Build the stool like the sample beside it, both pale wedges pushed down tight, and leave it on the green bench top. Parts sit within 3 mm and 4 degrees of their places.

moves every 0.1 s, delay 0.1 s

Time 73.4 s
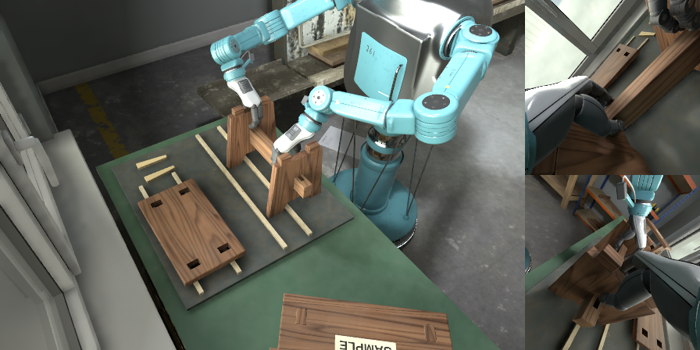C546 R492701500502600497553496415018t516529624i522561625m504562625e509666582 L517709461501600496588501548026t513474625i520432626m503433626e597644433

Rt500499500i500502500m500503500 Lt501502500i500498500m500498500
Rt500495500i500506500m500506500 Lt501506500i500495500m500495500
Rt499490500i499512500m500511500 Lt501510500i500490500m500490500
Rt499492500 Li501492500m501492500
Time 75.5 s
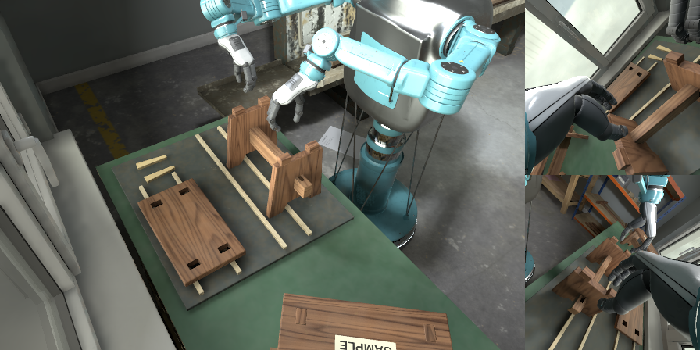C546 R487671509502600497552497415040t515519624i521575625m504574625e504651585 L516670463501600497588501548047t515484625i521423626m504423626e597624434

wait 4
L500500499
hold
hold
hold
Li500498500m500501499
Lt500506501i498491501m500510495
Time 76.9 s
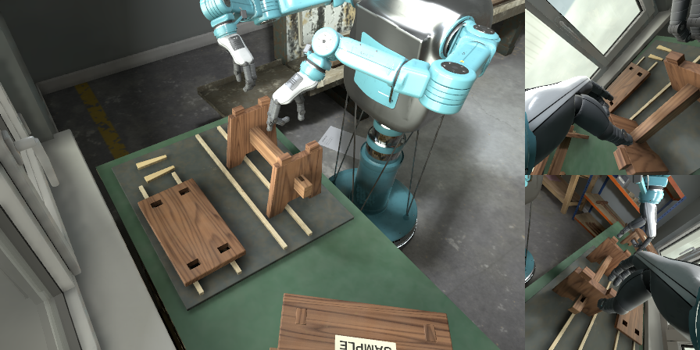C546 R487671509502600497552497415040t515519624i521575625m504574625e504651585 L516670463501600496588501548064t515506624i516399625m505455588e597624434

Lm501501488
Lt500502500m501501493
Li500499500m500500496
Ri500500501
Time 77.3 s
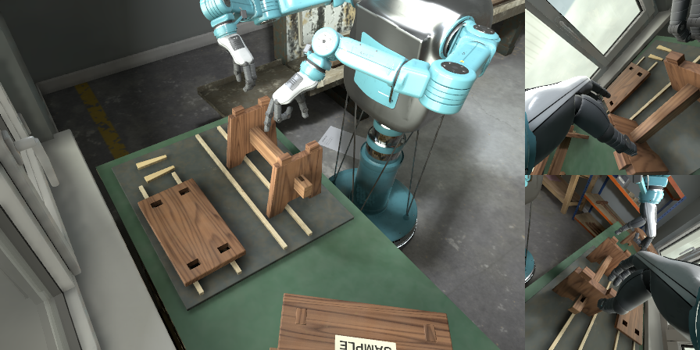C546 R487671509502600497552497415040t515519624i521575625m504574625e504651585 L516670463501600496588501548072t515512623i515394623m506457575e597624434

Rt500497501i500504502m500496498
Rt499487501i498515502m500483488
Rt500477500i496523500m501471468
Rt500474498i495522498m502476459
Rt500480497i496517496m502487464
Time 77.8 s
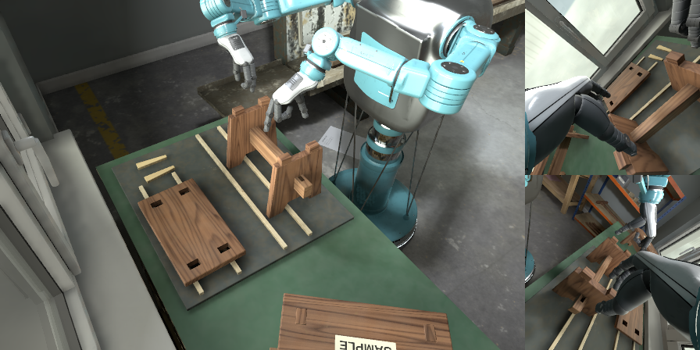C546 R487671509502600497552497415054t515503625i518593627m505550603e504651585 L516670463501600496588501548072t515512623i515394623m506456575e597624434

Rt500489498m501497484
Rm500498493
Ri500501500m500500497
hold
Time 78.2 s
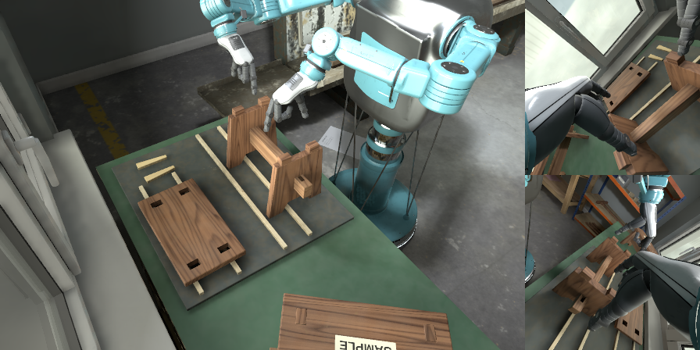C546 R487671509502600497552497415072t515488623i515606623m506543577e504651585 L516670463501600496588501548072t515512623i515394623m506456575e597624434

Rm500501498 B501498503
B506490514
B513478530
B521467546
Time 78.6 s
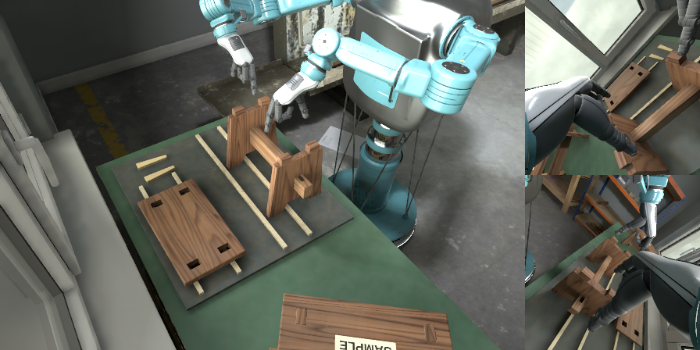C546 R486671506501600497555497416072t515488623i515605624m506544574e498651582 L516670461501600497586501550072t515512623i515394623m506456575e598624435

B527459558
B531454565
B532452568
B530454566
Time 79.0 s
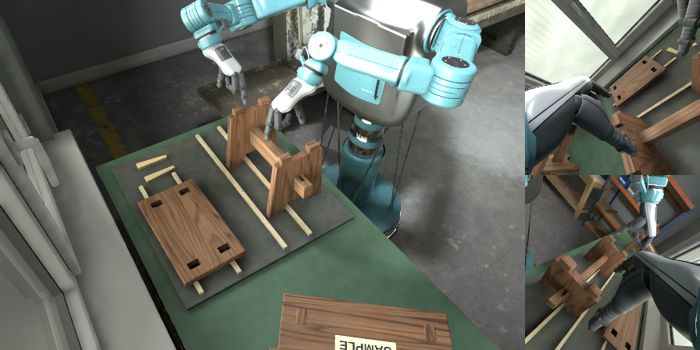C546 R477671491502600498569497428072t515488623i515605624m506544574e474651567 L514670452502600497576501565072t515512623i515394623m506456575e600624441

B527458559
B522465549
B516475536
B508487519
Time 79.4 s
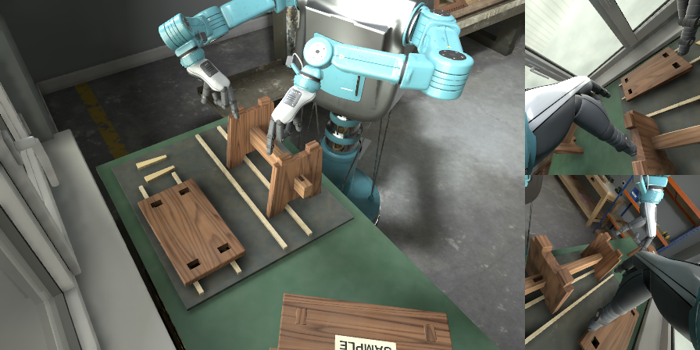C546 R470671476503600498580497440072t515488623i515605624m506544574e457651551 L514670444503600497564501577072t515512623i515394623m506456575e601624447

hold
hold
hold
hold
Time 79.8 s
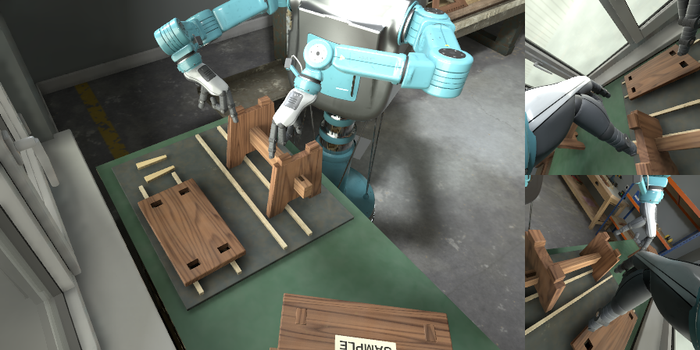C546 R471671474503600498581497442072t515488623i515605624m506544574e456651550 L515670443502600497562501578072t515512623i515394623m506456575e601624447

hold
hold
hold
hold
hold
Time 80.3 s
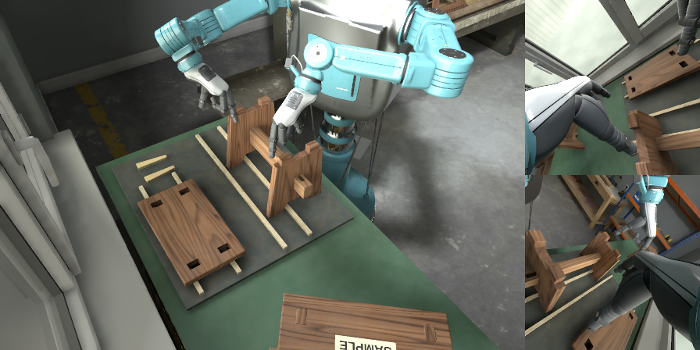C546 R471671474503600498581497442072t515488623i515605624m506544574e456651551 L515670443503600497563501578072t515512623i515394623m506456575e601624447

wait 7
R498501500t500501500 L500499500t500497501i500502501
R490505501499502501500t500506502i500494502 L499494500499499499500t500489501i500513502
R480510503498504502500t500511501i500489501 L498487499498498498500t500484501i500518502
R471514505497506504500t500515501i500488501 L497481499498498498500
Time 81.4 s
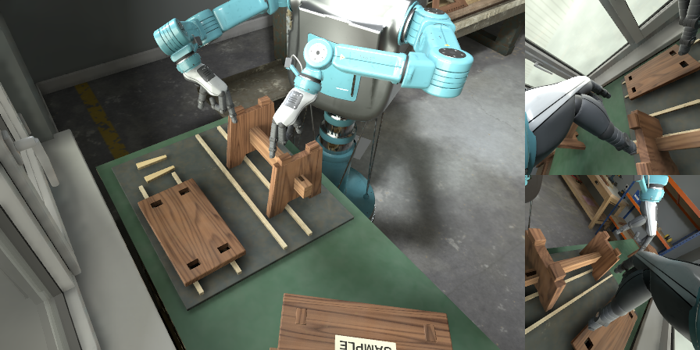C546 R468672474502600497580497440067t515491624i515602625m506544574e455652552 L515669443503600496562501579061t515505624i515402626m506456575e600622448

R465516505497507504500t500512500i500489500 L496479499498497497500t500489500i500510500
R464518505497507504500t500510500i500489500 L496476499497497497500t500488500i500511500
R462519505496508505500t500511500i500488500 L496473499496497497500t500486500i500511500
R461519505496508505500t500513500i500489500 L496472499496496496500t500488500i500511500
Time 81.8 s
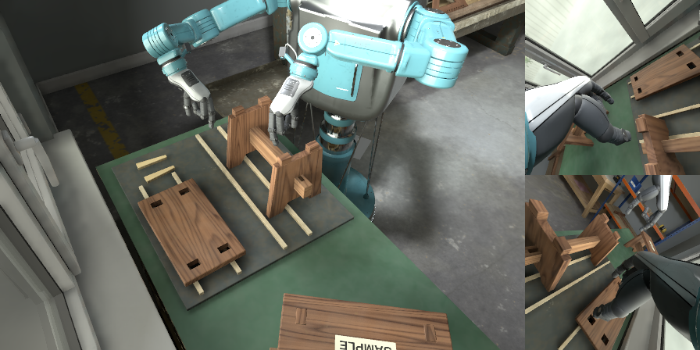C546 R453680477495600493574499433044t515506625i515586626m506544574e452655559 L513659442507599493559502581037t515490624i516418626m506456575e595617450

R461518505496508505500t500511500i500489500 L496473498497496496500t500490500i500511500
R462519505496508505500t500509500i500490500 L495474498497496496500t500491500i500506500e486482511
R463521505497507505500t500507500i500495500 L496475498497497497500t500498500i500505500e487482511
R466524505497507504500t500502500i500496500 L496476499496497497500t500497500
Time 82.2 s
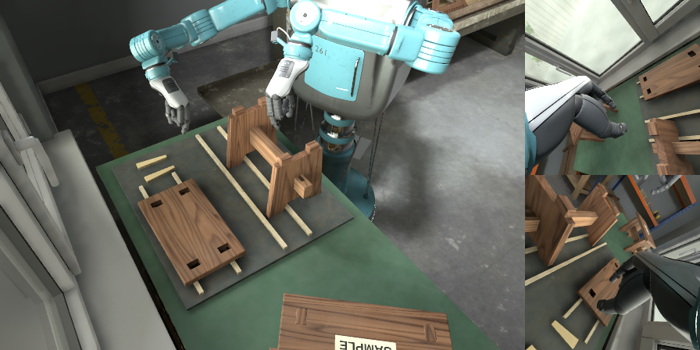C546 R436688479487599489566500425024t515519625i516573626m506544574e451657563 L512648441513598489554502584019t515477625i516429626m506457575e590610455

R469529504497506504500i500499500 L497477499497497497500i500505499m500500499
R476533503497505504500t500505499i500492499m500500499 L497479499497497497500t501491498i501510497m500500497
R483536502498504503500t500502500i499499500m500500501 L497480498497497497500t500498500i500502500m501500500
R489537502t500505499i500495499m500500499 L497481498497497497500i499497501m500500501
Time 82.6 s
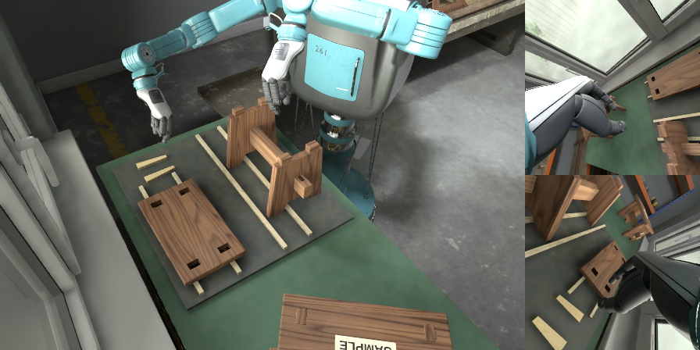C546 R424700481481597486560500420018t515523624i516568625m506544574e452662565 L510638441518597485550504586011t516472624i516437624m506457573e585605459

R493535501499501501500t500499500i500503500m500500501 L497482499497498498500
R495533500t500499500i500502500 L497483499498498498500
R496529500500501501500 L498484499498498498500
R496527500 L498485499498498498500
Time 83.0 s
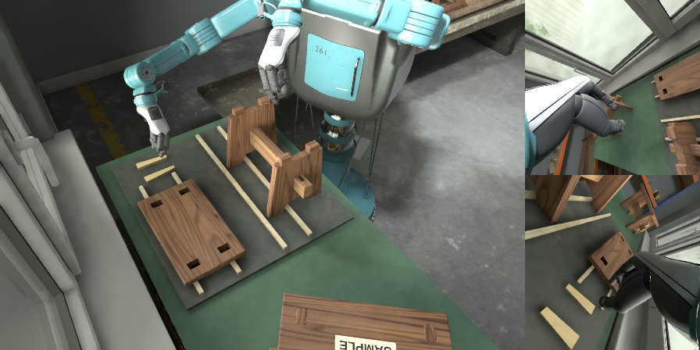C546 R421715481480597485558500419018t515524624i515570625m506544574e455666563 L509630440522596482547505588015t515474625i515432626m506457574e581601463

R496524500500501501500 L498487499498498499500
R497521500 L498489499498498499500
R498517500499501500500 L498490499
R499510501 L499494500499499499500
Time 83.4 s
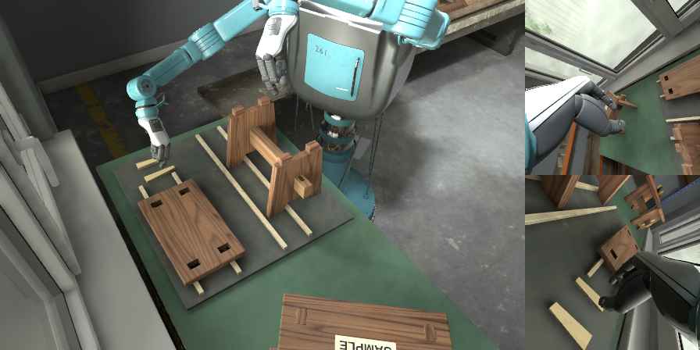C546 R420725481479597486557500418019t515523624i515570625m506544575e457668560 L509625439524595480545507589015t515474625i515432626m506457574e578599467

hold
L500500500
hold
R499501500
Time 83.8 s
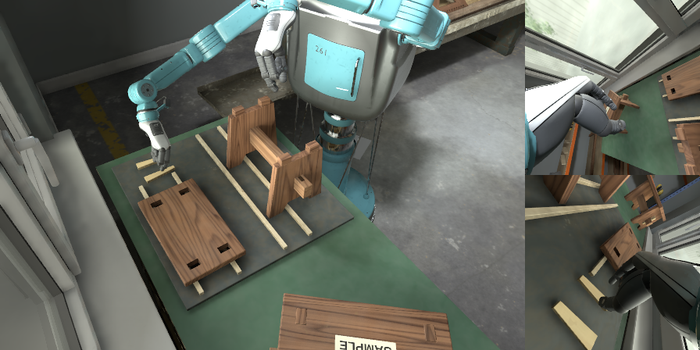C546 R419726481479597485557500418019t515523624i515570625m506544575e457669561 L509624439525595480544507589015t515474625i515432626m506457574e578599467

R499508499
R500515499
R500518499501500501500
R500517500
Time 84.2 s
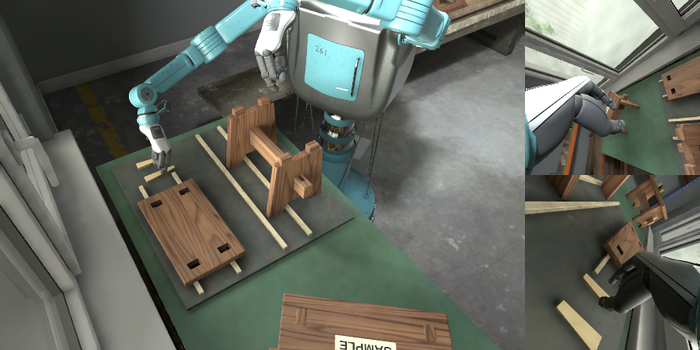C546 R419732481479597486557500418019t515523624i515570625m506544575e459669557 L508624439525595480544507589015t515474625i515432626m506457574e578599467

R500514500
R500511500
R500506500
R500504500500500500500
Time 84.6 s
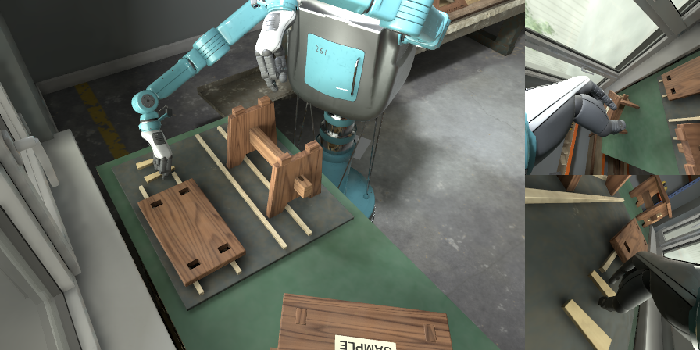C546 R419735481478596486557501418019t515523624i516570625m506544575e461668554 L509624440525595480544507589015t515474625i515432626m506457574e578599467

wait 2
Rt500501500
hold
Ri499502500
Ri499502501
hold
Ri499502501
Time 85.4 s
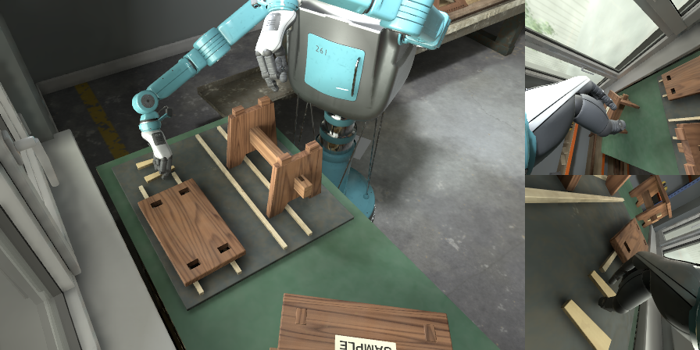C546 R419735481478597485557500418019t515523624i515569625m506544575e461668553 L509624440525595480544507589015t515474625i515432626m506457574e578599467

hold
R499504501t500502500i499503500
Ri499504500
hold
hold
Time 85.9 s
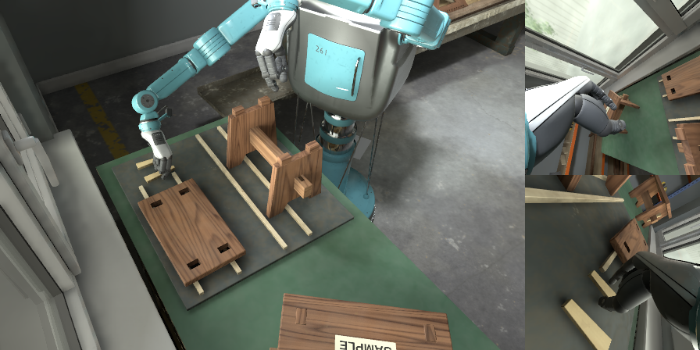C546 R419735481478597485557500418019t516524624i515571625m506544575e461667553 L509624440525595480544507589015t515474625i515432626m506457574e578599467

hold
Rt499505500i500495500
hold
Ri500494500
Rt500506500i501493500
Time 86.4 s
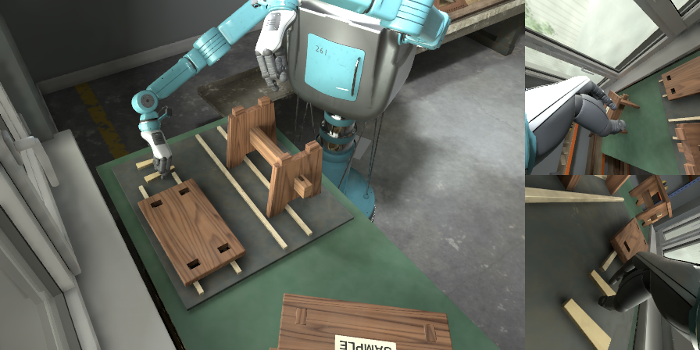C546 R419735481478597486557501418016t516524625i515568626m506543575e461667553 L509624440525595480544507589015t515474625i515432626m506457574e578599467

Ri501494500
Rt499507500i501493500
Rt499508499i501493499
Rt499509499i501493500
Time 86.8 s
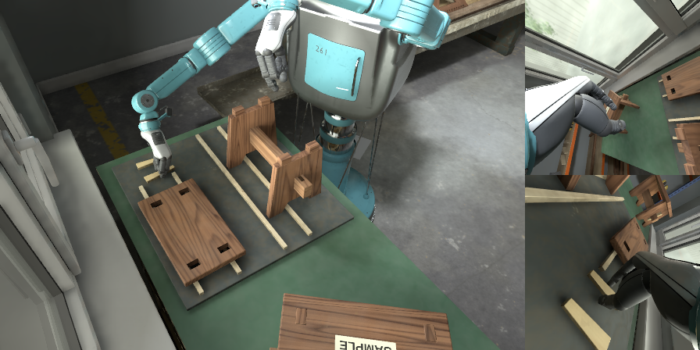C546 R419735481478597486556501417011t516526626i516561626m506544575e461667553 L509624440525595480544507589015t515474625i515432626m506457574e578599467

Rt499510499i500494500
Ri500495500
Rt499506498i500497499
Rt500510497i501494497m500500498
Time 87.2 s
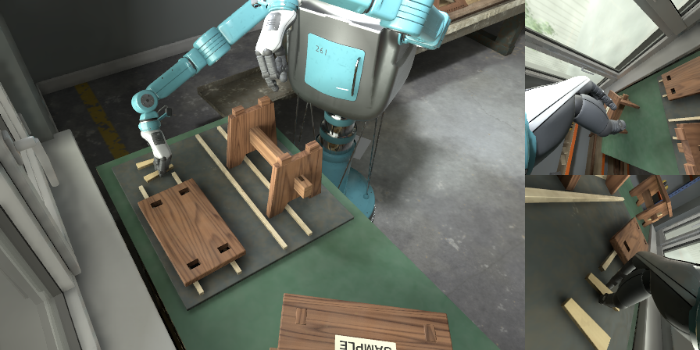C546 R419735481478596486557501418008t516527626i516557626m506544575e461667553 L509624440525595480544507589015t515474625i515432626m506457574e578599467

Rt501514496i502490496m500500497
Rt501516496i502489496m500500497
Rm500500497
Rm500500497
Rm500500497
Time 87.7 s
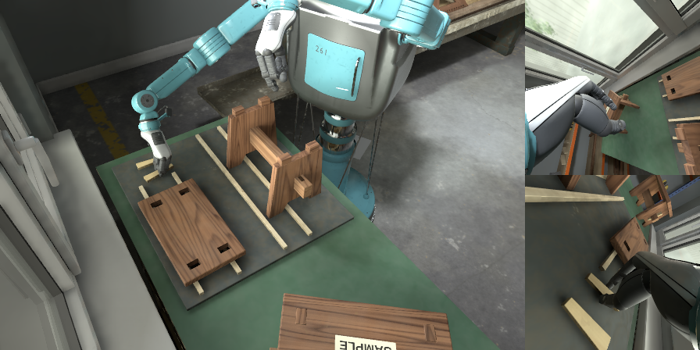C546 R419735481478596486557501418008t516527625i516555625m506544570e461667553 L509624440525595480544507589015t515474625i515432626m506457574e578599467

Rm500500497
hold
R501496500m500500497
R501482500 L497501498501500500500
R501465500499500500500t501513497i501491497m500500497e484500528 L496500497
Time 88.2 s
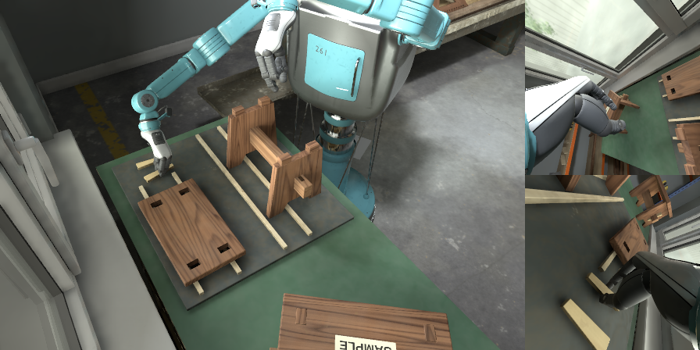C546 R419732481478597486557501418007t516528625i516556626m506544566e459669556 L508624439525595480544507589015t515474625i515432626m506457574e578599467

R505453499498500501500t501509498i501494498m500500497 L497499498
R512451496497499503500m500501499 L497500498501500500500
R520453492495499505500i501493498 L497501497501500501500
R529458489493498508500t500510497i501491497 L496501497501500501500
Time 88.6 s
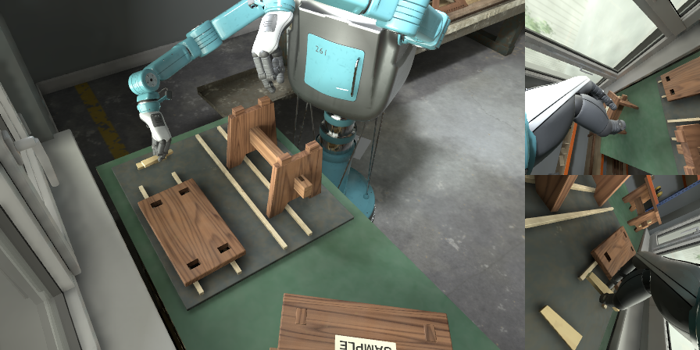C546 R423713479473595482557500418007t516528625i516557626m506545564e453667568 L507624438525595482545506589015t515474625i515432626m506457574e576600468

R536463486490497510500t500508498i501494498 L496500497501500501500
R541467485489497511500i501493498m500499501 L496500497
R542469484489497511500t500507499 L496500497501500501500
R542469483489497511500m500499502 L496500497
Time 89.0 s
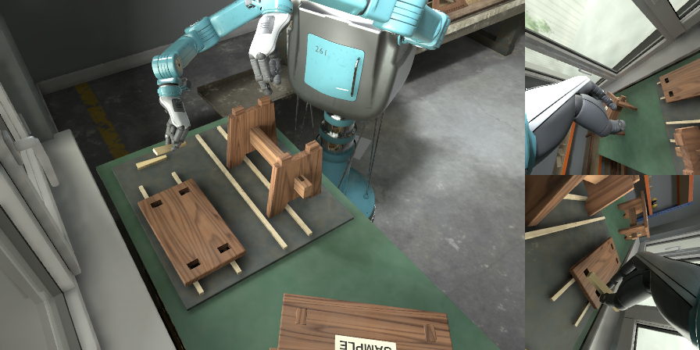C546 R439697472460586468560498420007t516529625i516558626m506544565e452668574 L505624437524596483544505589015t515474625i515432626m506457574e574600469

R541469483489497512500 L496500497501500500500
R541470484489497512500 L497500497501500500500
R541470484489497512500 L497500498502500501500
R540469483489497512500 L497500498
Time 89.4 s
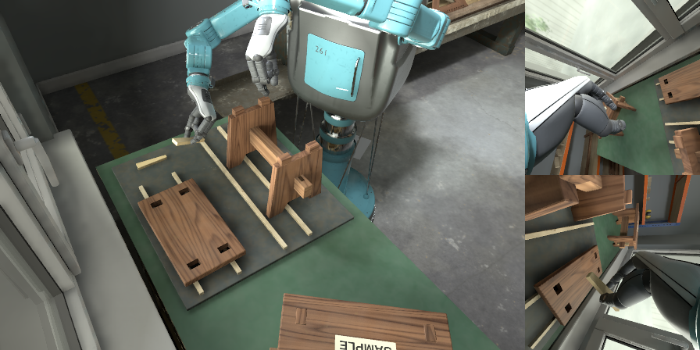C546 R456684464447571453564497423007t516529625i516558626m506544567e453670571 L503624436523596485544503590015t515474625i515432626m506457574e573601470

R540469483489497511500 L496501497
R539471483488497511500 L496501497
R538473482487497511500 L497500498501500501500
R535475481486497511500 L497500498
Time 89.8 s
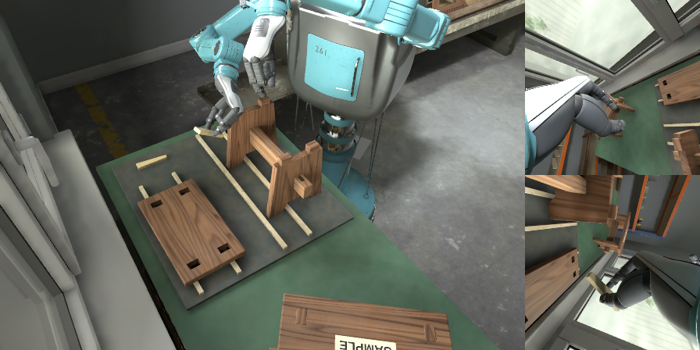C546 R472671456439552440568495427007t516529625i516558626m506544567e458672562 L502624435522597486544503590015t515474625i515432626m506457574e571601471

R532476480485497511500 L497500497501500500500
R530478480484496510500 L497501497501500500500
R529480481484496509500 L497500498
R528481481485496509500 L497500498501500501500
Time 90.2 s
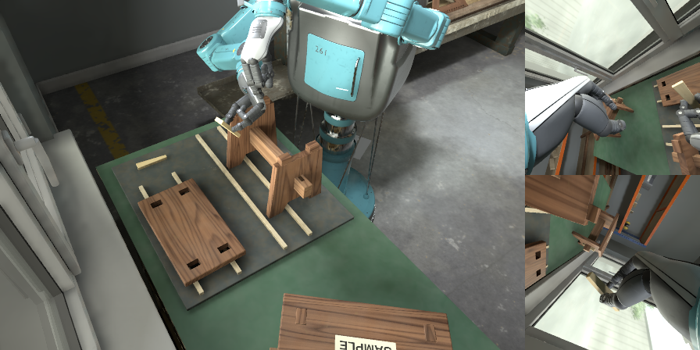C546 R485660447436528428572490432007t516529625i516558626m506544567e465675554 L501624434522597488544501590015t515474625i515432626m506457574e569602473

R528481481485496509500 L497500498
R526482482486497509500 L497500498
R523483484487497508500 L497500498501500500500
R520485485488497507500 L497500499
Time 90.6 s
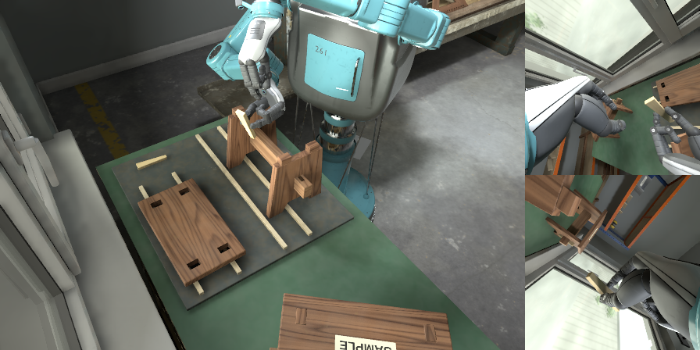C546 R496651439438504422577487438007t516529625i516558626m506544567e473678547 L499624433521597489544500590015t515474625i515432626m506457574e567602474

R518487487490497506500 L498500499
R517489489491498505500 L498500498500500501500
R514490490492498505500 L498500498
R509493493495499503500 L498500499
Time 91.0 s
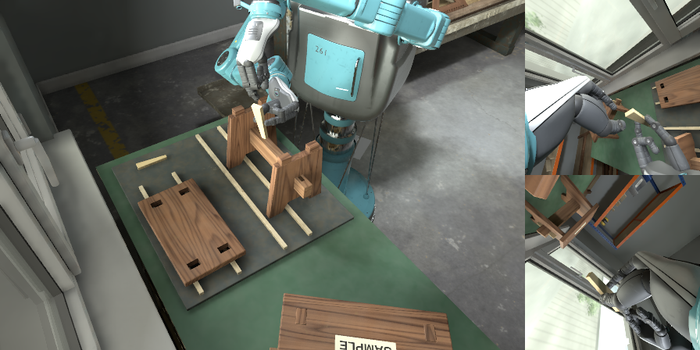C546 R503645433441488420580485442007t516529625i516558626m506544567e479680543 L498624433521597490544500590015t515474625i515432626m506457574e566602475

R504497497498499502500 L499500499501500500500
hold
R499500500500500500500 L500500500500500500500
hold
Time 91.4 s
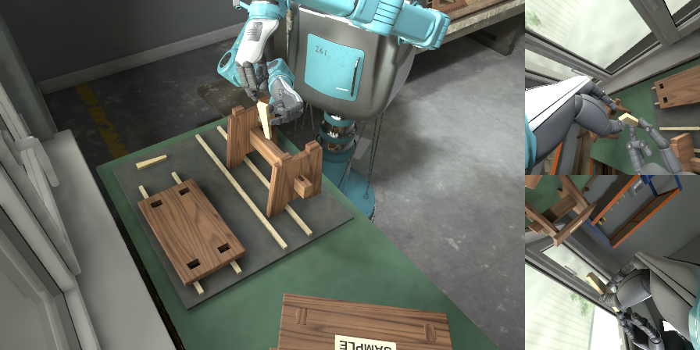C546 R504644433442486420581486443007t516529625i516558626m506544567e480680543 L498624433521597490544499590015t515474625i515432626m506457574e565603476

hold
B497500496
B488500484
B476500468
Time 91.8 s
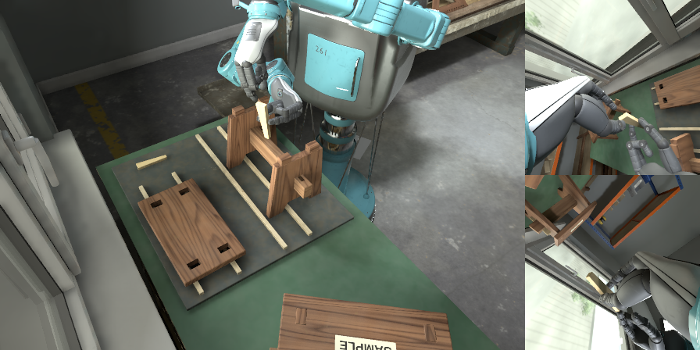C546 R502645435440486421580485442007t516529625i516558626m506544567e481680546 L496625435521597490546499589015t515474625i515432626m506457574e565603478

B465499453
B456499442
B451500435
B450500432
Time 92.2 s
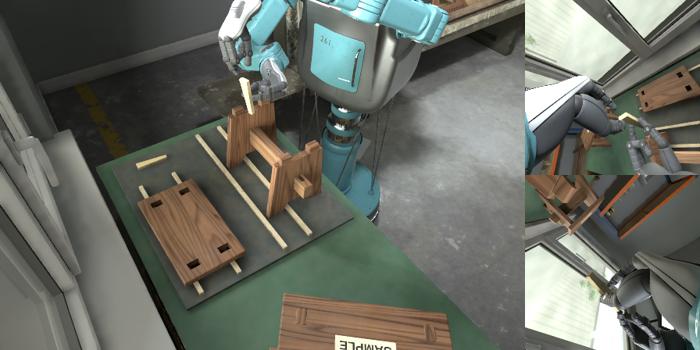C546 R492645465428486432569485429007t516529625i516558626m506544567e489680577 L486624466519597487560499580015t515474625i515432626m506457574e560603496

B452500434
B456500441
R500501499 B464500453
Rt501507498 B475500467
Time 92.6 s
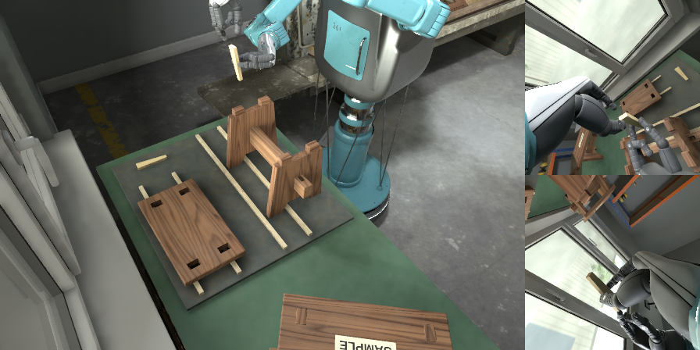C546 R486644498417486446555485418007t516529625i516558626m506544567e503680608 L481624500516597483573500568015t515474625i515432626m506457574e559603516

B488500483
hold
hold
hold
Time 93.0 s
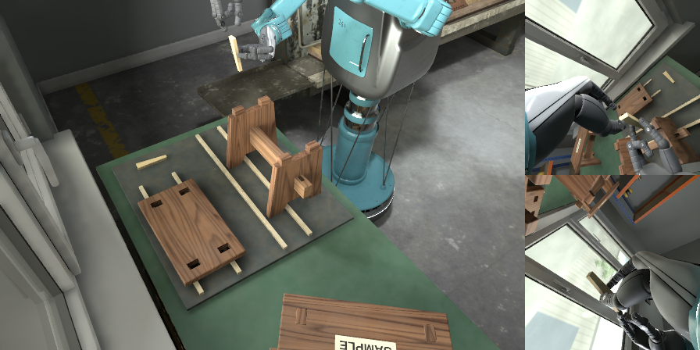C546 R486645502415486449553485416007t516529625i516558626m506544567e506680613 L480624504515597483575500566015t515474625i515432626m506457574e559603518

hold
hold
hold
L500502499i500501500
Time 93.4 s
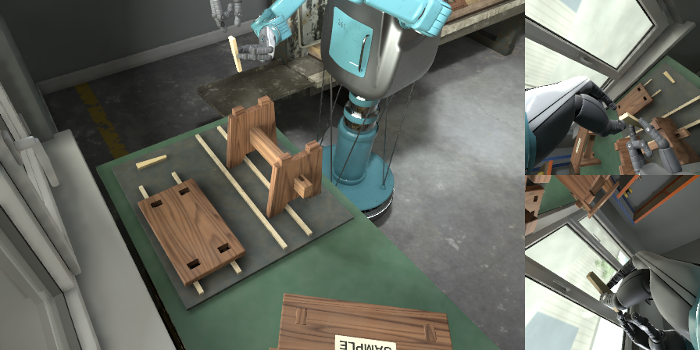C546 R486645502415486449553485416007t516529625i516558626m506544567e506680613 L480624504515597483575500566015t515474625i515432626m506457574e559603518

L499508499498503498500
L499515498497506497500
L500519497498506497500
L502519495499503498500
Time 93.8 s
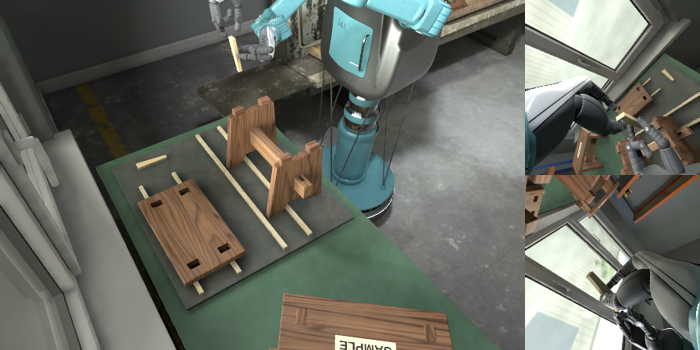C546 R486645502415486449553485416007t516529625i516558626m506544567e506680613 L480629504517596479579499561015t515474625i515433626m506457574e559605514

L502516496
L502512498
L501507499
hold
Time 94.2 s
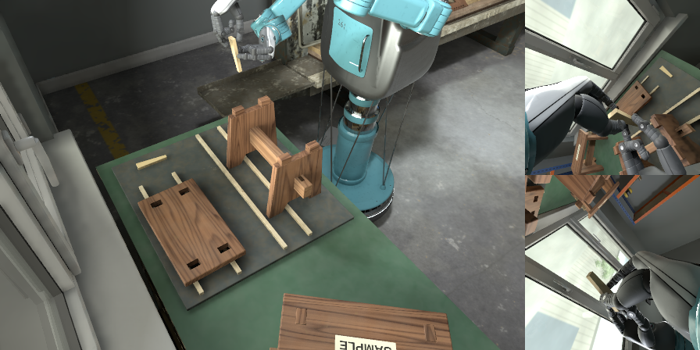C546 R486645502415486449553485416007t516529625i516558626m506544567e506680613 L481634502518596478580499560015t515474625i515433626m506457574e560607510

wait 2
Lt500494500i500506500
hold
Li500506500
Lt500495500i501507500
